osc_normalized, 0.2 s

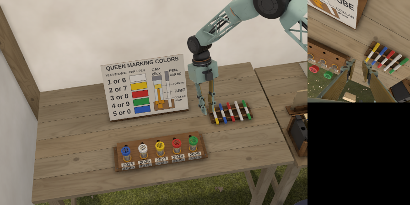R 589 -513 117, -6 42 -91, -95 -30 -8, 29. Base. Camera 936 572 1540, -5 -64 -77, -99 15 -6

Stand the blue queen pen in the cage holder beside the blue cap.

[-0.195, -0.167, -0.063, 0.111, 0.069, -0.185, 0.67, 0.000, 0.000, 0.000]
